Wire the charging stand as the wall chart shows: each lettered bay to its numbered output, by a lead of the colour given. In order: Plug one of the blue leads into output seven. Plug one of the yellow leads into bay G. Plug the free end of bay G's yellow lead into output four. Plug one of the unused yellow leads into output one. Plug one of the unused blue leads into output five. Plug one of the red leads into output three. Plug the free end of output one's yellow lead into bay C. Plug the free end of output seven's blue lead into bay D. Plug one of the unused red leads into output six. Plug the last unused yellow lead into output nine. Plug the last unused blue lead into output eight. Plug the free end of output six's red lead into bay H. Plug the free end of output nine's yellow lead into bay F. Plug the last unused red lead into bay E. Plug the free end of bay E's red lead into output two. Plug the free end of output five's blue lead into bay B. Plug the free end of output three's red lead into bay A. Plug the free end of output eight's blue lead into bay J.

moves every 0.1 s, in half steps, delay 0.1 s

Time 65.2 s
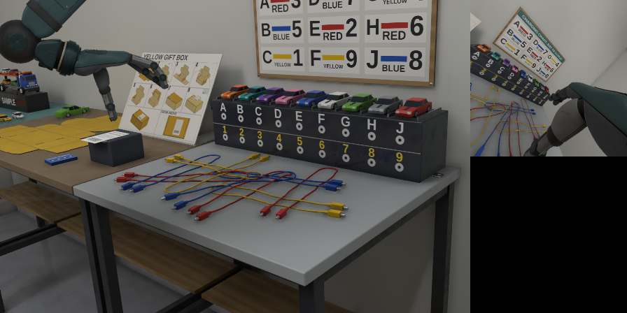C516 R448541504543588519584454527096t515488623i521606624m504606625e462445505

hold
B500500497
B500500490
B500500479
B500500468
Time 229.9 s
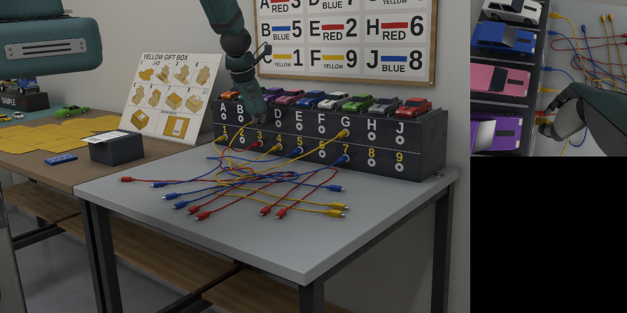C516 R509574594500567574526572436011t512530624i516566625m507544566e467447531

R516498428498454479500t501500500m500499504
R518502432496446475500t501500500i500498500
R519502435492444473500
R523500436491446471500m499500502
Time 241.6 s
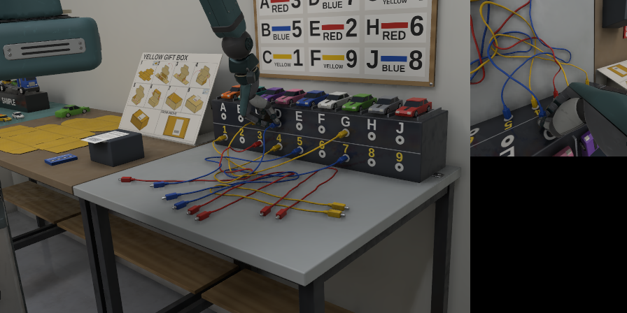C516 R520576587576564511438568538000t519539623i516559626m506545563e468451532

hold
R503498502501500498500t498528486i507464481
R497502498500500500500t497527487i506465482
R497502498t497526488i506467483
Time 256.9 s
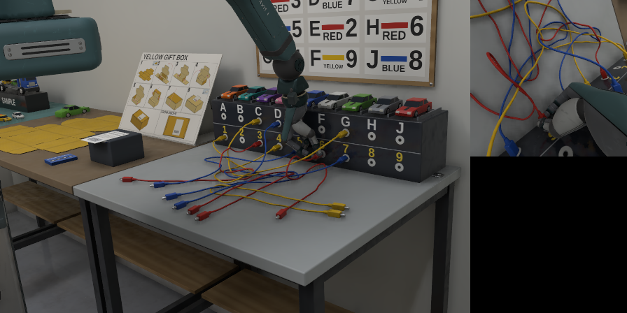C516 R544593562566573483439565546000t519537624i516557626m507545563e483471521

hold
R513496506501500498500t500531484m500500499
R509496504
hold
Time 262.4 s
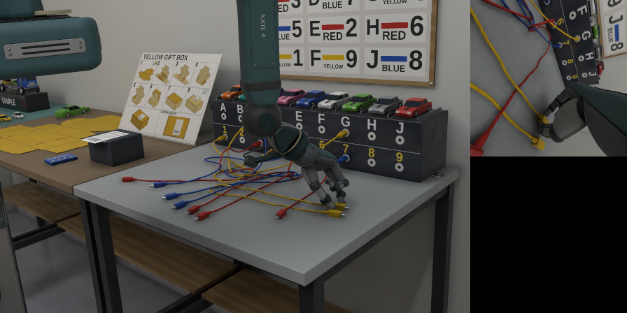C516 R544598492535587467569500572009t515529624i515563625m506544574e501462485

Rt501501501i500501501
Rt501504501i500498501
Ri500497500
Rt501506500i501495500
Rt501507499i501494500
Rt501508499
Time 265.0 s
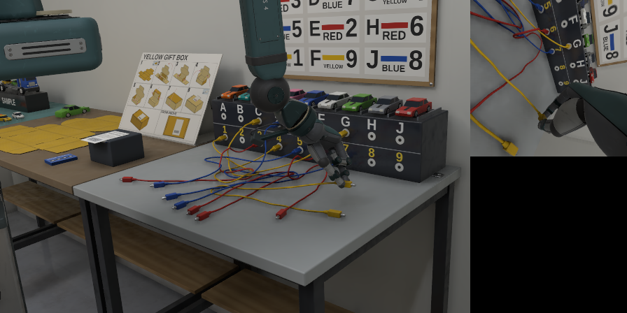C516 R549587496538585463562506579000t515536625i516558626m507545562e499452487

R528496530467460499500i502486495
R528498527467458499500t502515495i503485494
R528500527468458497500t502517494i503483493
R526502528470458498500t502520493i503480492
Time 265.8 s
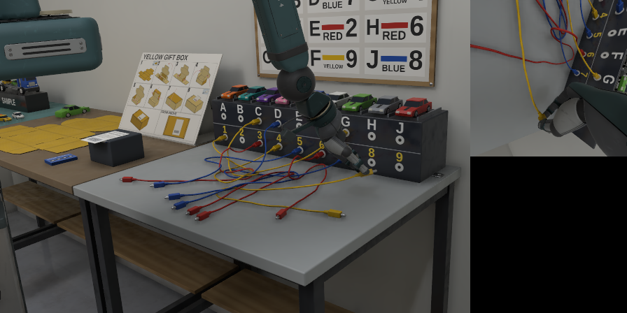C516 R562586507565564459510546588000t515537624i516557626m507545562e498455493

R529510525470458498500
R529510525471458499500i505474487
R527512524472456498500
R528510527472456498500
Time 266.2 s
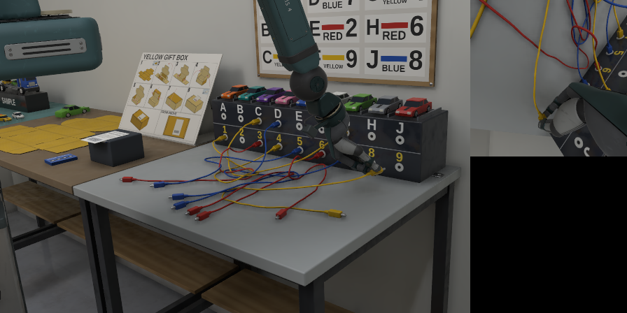C516 R568588512576556468485564576000t515537624i516557626m507545562e498460495

R528512527475458497500
R531512529477462498500
R531514529486474500500
R528514530493488500500t502523491i504477490
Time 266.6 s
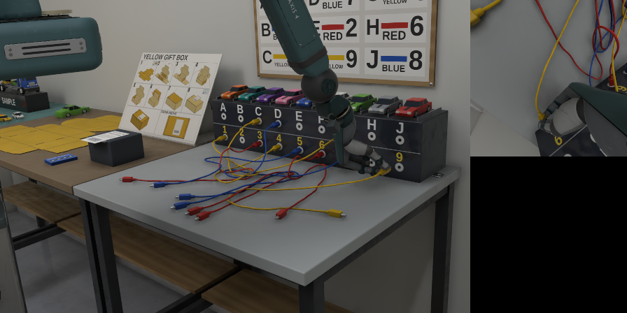C516 R574590518585550482467576555000t515537624i516557626m507545562e498466497

R519510521498496499500t503524490i505476489
R508504510t502516494i503483493
Rt501512496i501487495
hold
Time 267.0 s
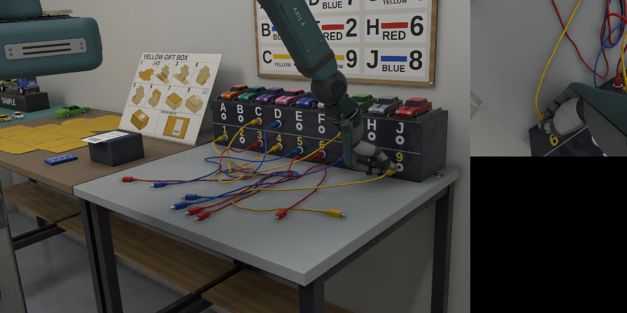C516 R579592523586549486464578551000t515537624i516557626m507545562e498471498

hold
hold
R500500500500500500500
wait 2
R502502501498496499500
R505502503494490498500
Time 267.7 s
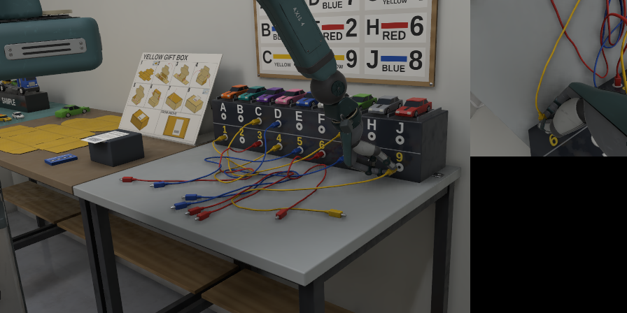C516 R579592523586549486464578551000t515536624i516558626m507545562e498471499

R507502505494490498500
R508500506
R507500507
R509498509
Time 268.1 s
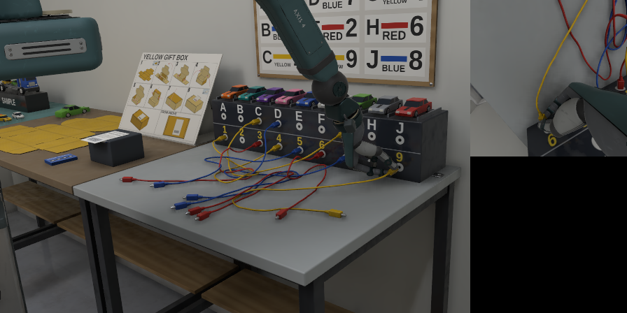C516 R580593524587548489462580547000t515536624i516558626m507545562e498472499

R509498509499500502500
R508498506
R508498506499498502500
Rt501515495i503484494
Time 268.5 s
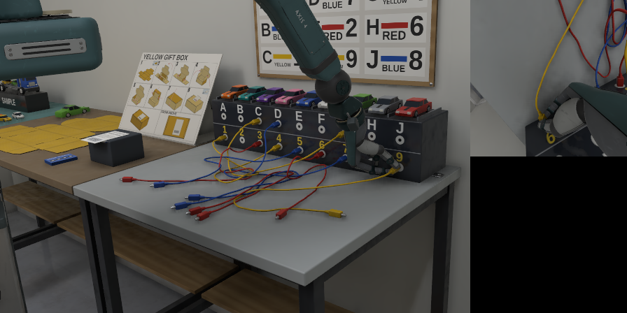C516 R581593525587549489461579547000t515536624i516558626m507545562e498474499

Rt501518494i503482493
Rt501520492i504479491
Rt502523491i505476490
Rt503528487i506472486
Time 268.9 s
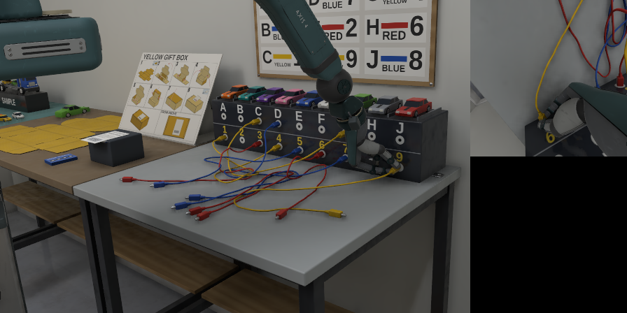C516 R581593526586549490460579546000t515537624i516558626m507545562e498474499

Rt503533484i507467482
R505498503
R510498507500498500500i507466481
R513496509499498502500t503533483
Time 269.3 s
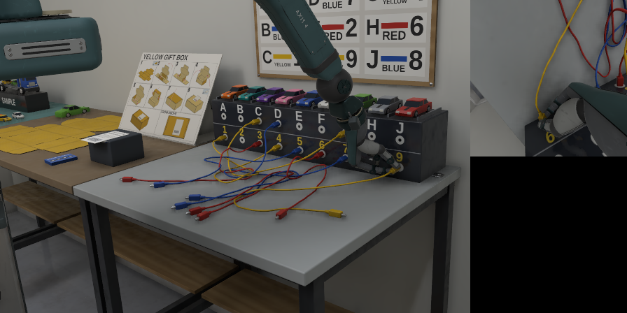C516 R581593526586550490460579546000t515537624i516557626m507545562e498474499

R515496510499498502500
R516496511499498502500
R518496510
hold
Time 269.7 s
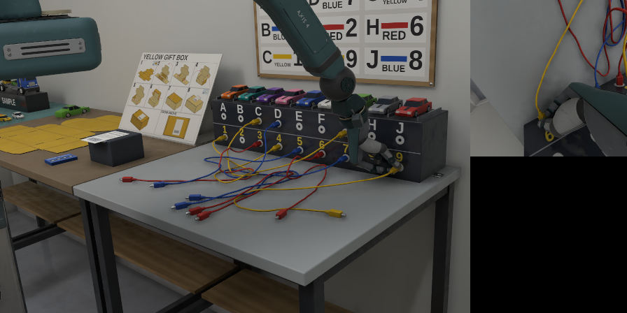C516 R582592527585551490458579544000t516538624i516558626m507545562e497476499

R513498506
hold
R511496505
hold
Rt502531485i506467482
R504498501t502529487i506469484
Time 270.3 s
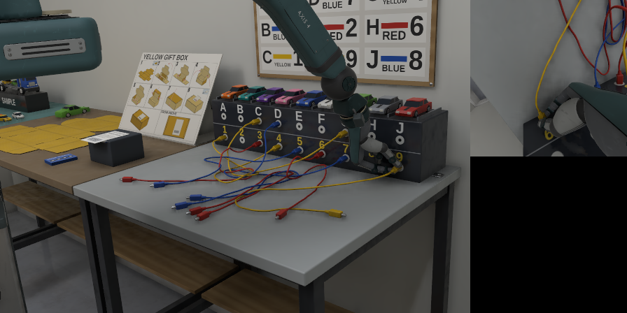C516 R583592527585551490458579544000t516538624i516558626m507545562e497476499

R497502498500500500500t501527488i505470485
R497502498i505471485
Rt501527488i505472486
Rt501521492i504477490
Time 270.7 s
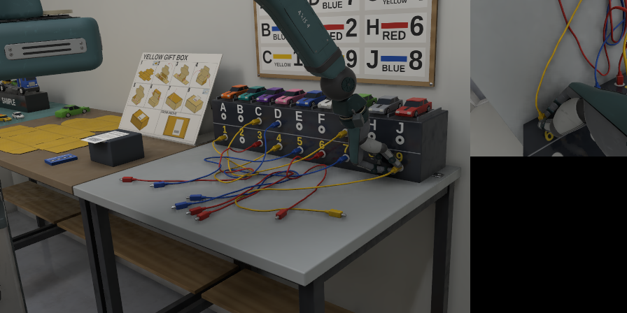C516 R583593527585551490458579544000t515537624i516557626m507545562e497476499

hold
Rt501524490i504475488
Rt501518493i504481492
Rt500511497i502488496
R500502500t500504499i499495498
R500502503t499499500i497501500
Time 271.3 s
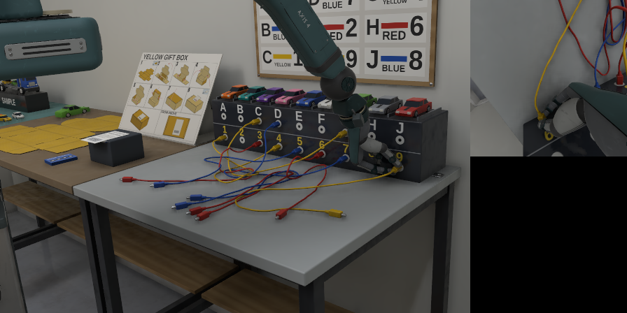C516 R583592527585551490458579544000t515536624i519557626m507545562e497476499

Rt500498500i499503500
R500498503t500496500i499504500
R482488502500498500500t500491499i498509499m500500502
R457476499501498498500t500493499i499506499m500499507
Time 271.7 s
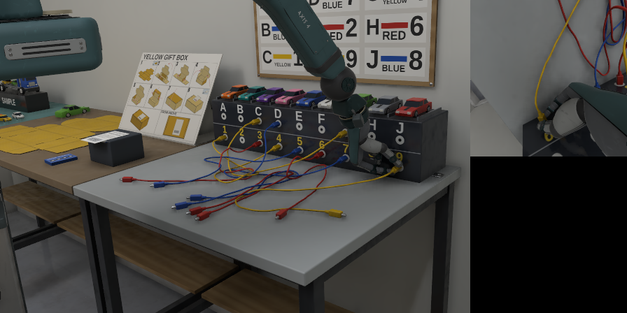C516 R583593527585551490458579544004t515533625i516560626m507545562e497476500

R431466491507504497500t500496500m500499505
R412464482511514498500m500499507
R401462474518524498500m500500505
R397464469523528499500m500500505
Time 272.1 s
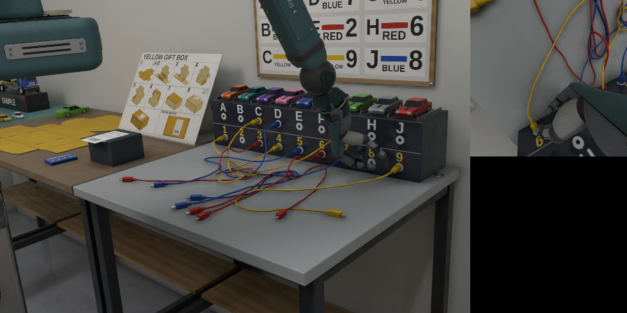C516 R570587525586550489460578549013t515527624i515567625m507544568e496461501

R393466469526530498500
R391470470526530498500m500500502
R389478473527528500500
R388484478527526500500
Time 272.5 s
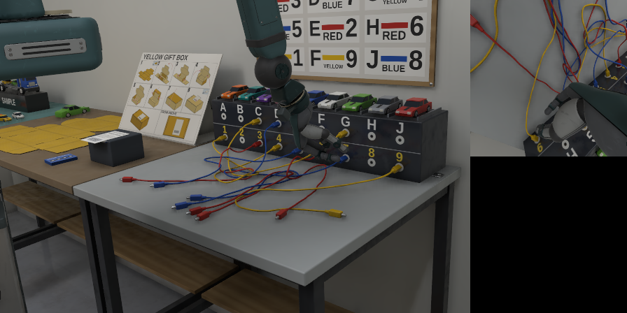C516 R548580519583552480474568568013t515527625i515567625m507544573e491446502

R386492481527524500500
R385496483529522501500
R384500484529520501500
R384502484530518502500
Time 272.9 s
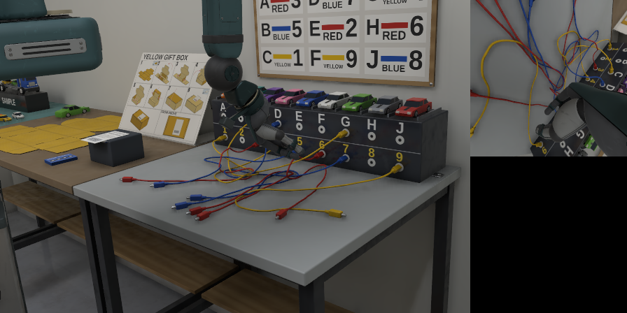C516 R524577515580556477487553584013t515527625i515567625m507543574e488442505

R383502486531518505500
R383502486531516505500
R384506484531512505500
R385512483531510507500
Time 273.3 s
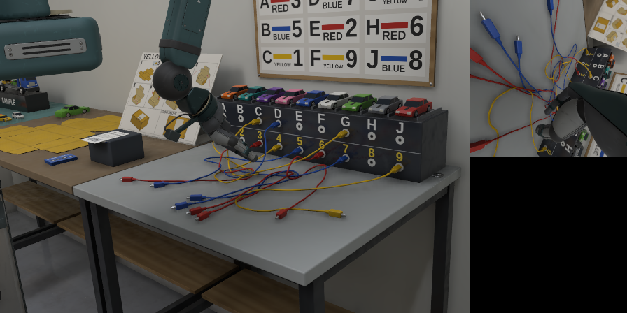C516 R500577512575563480497533594013t515527625i515567625m507543574e486447512

R388524482533510509500
R392538483533508509500
R401550481529502508500
R412554482523498509500
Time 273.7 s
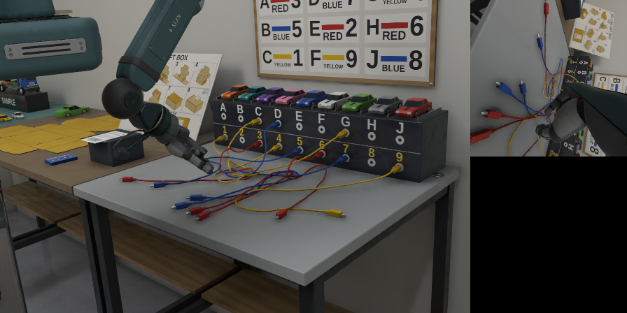C516 R480580509571570488503514599013t515527625i515567625m507543574e483468522

R445538488514498505500
hold
R496504499502500501500
hold
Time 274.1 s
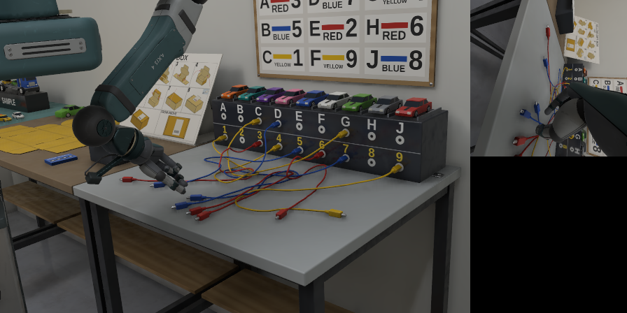C516 R465589507568574498503500600013t515527625i515567625m507543574e477487527

hold
hold
hold
R500518500
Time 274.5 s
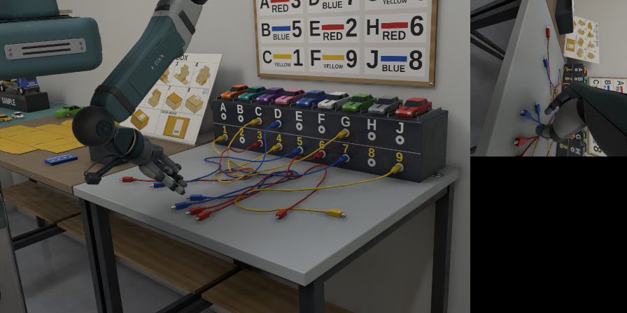C516 R465589507567574498503500600013t515527625i515567625m507543574e477487527

R497536500500498500500
R496540499
R497534500
R498528499
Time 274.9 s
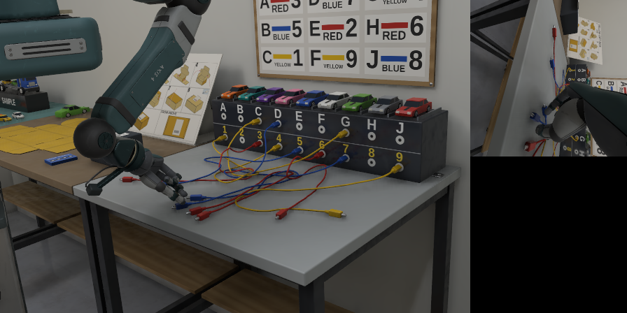C516 R464595507567574499502500600013t515527625i515567625m507543574e476492526

R500520500
R500512500
Ri500500501
Rt502500500
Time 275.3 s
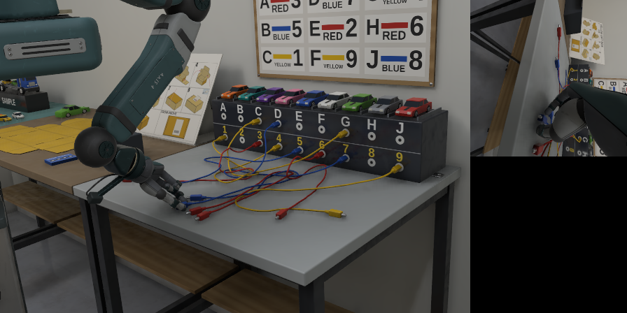C516 R464598507567574499502500600013t514527625i515566625m507543574e475496526

hold
Rt502506500i501495500
Ri501495500
Rt501506500i501494500
Rt501506500i501493500
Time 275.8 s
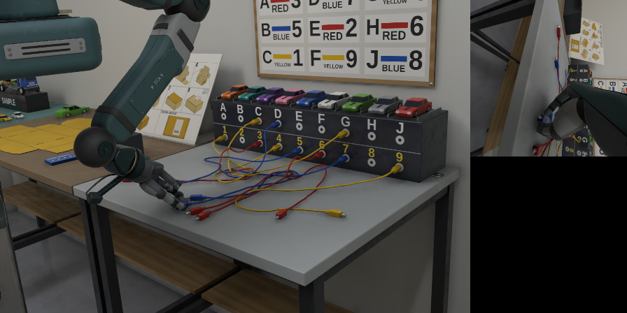C516 R464598507567574499502500600009t514531625i515565626m507543574e475496526

Rt501506500i501492500
Rt501506500i501491499
Rt501506500i502489499
R502506497497500500500t500502499i501491498
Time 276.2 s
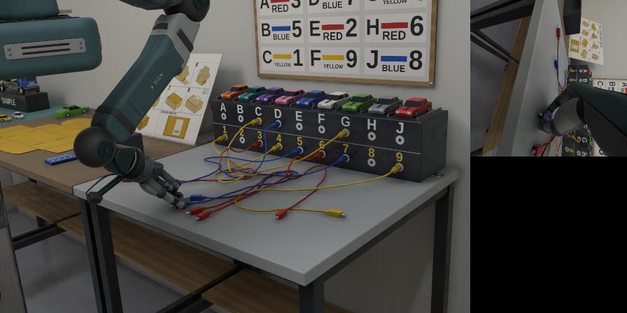C516 R464598507568574499502499600002t515536625i515563627m507544574e475496526

Rt501505498i502488497m500500499
Rt501507497i502487495m500500497
R501506498498502503500t501508498i503485496
R506504499499514519500m500500497
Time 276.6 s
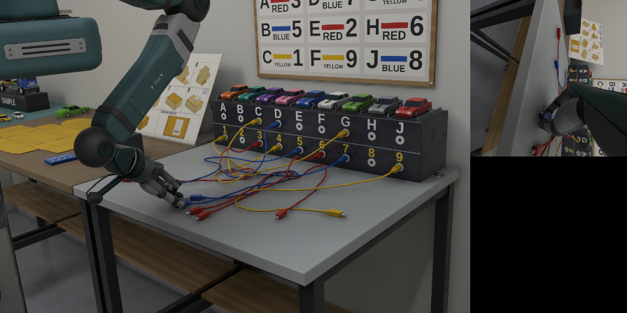C516 R464598507568574499501499600000t515538624i515561627m507544572e475496526

R507502500502526536500i502486496m500500497
R509504501505536542500m500500497
R510504500505540542500m500500497
R510504497507542539500
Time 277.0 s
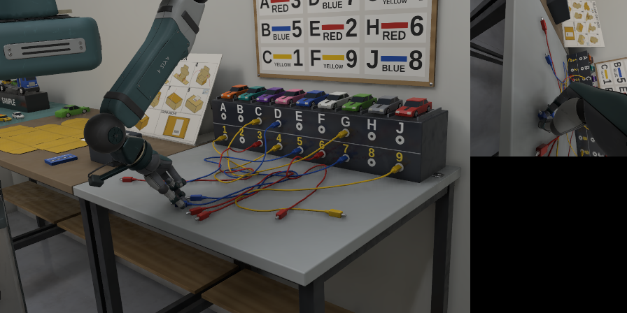C516 R464598507549587491520498598000t515537625i515560627m507544569e478487526

R510506497509544536500m500500497
R508506496510544534500
R509508494513546531500
R507508493516548529500
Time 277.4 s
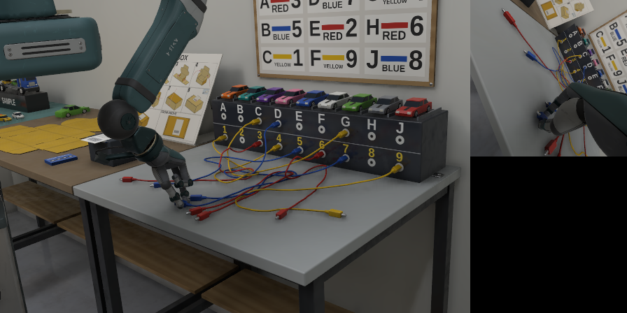C516 R464597508523597488548499588000t515537625i515560627m507544566e481476524

R507508493518548527500
R507508490519548525500
R507508490521548522500
R505508489522548521500
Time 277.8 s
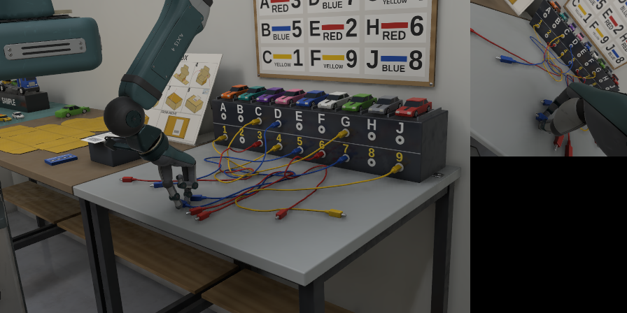C516 R465597507503600498574499567000t514536625i516559626m507544565e485474520

R504508491523548519500
R502508490526548516500
R502508490530548513500
R500508490531548512500
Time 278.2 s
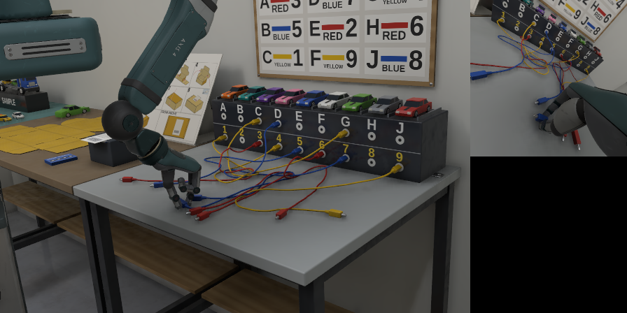C516 R465598507493598517592500539000t512536625i516559627m507544565e488476516

R499510492535546510500t505509498m500501499
R497512493537544506500
R496512492538542505500t505508498
R496514492540538502500
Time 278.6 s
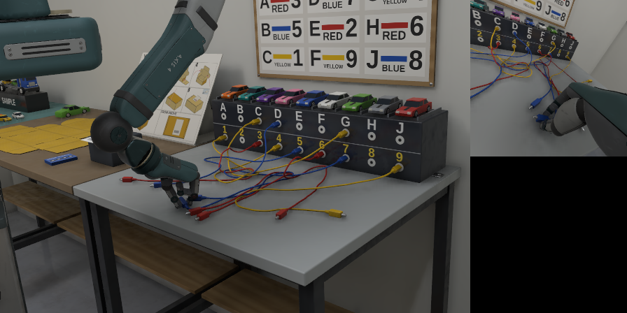C516 R465597506496591542600500509000t511538624i515560627m507545565e489485513

R497516493540534499500
R498514496528522498500
hold
hold
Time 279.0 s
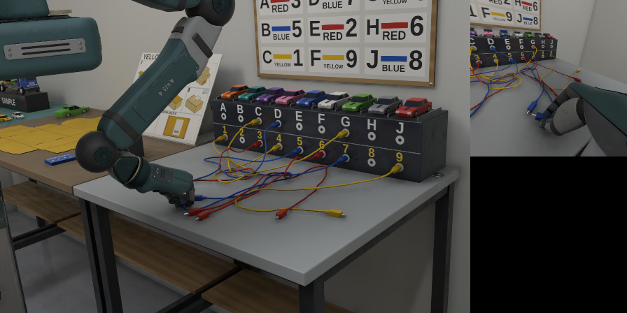C516 R465598506506579561599500489000t515539624i515559627m507545565e488498510

hold
R503490500t501513495i503482494m500500501
R504470501t502522491i505474489
R517450504500502500500t503524490i505473489m500500499
